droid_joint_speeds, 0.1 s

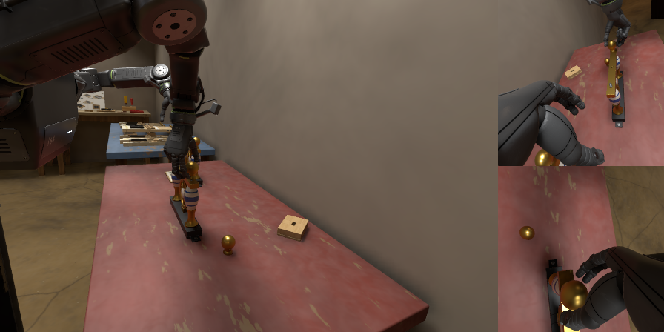R joints 118 18 -116 113 113 -71 -147, 411 -15 194, 33 40 -86, -54 -66 -52, 48, tips 13 9 105, 20 69 105, 5 70 105, -9 34 55, -18 33 50. L joints 60 97 -51 112 130 -73 -29, 370 352 277, -22 -20 -95, -66 75 -1, 58, tips 12 -4 104, 20 -74 105, 5 -74 105, -8 -34 56, -18 -33 50. Torso joints 718. Camera 336 -674 386, 33 91 -27, 94 -32 7

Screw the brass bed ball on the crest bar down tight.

[0.00, 0.00, 0.00, 0.00, 0.00, 0.00, 0.00, 0.53, 0.000, 0.000, 0.000, 0.000, 0.000, 0.000, 0.000, 0.000, 0.000, 0.000, 0.000, 0.000, 0.000, 0.000, 0.000, 0.00, 0.00, 0.00, 0.00, 0.00, 0.00, 0.00, 0.28, 0.000, 0.000, 0.000, 0.000, 0.000, 0.000, 0.000, 0.000, 0.000, 0.000, 0.000, 0.000, 0.000, 0.000, 0.000, 0.000]
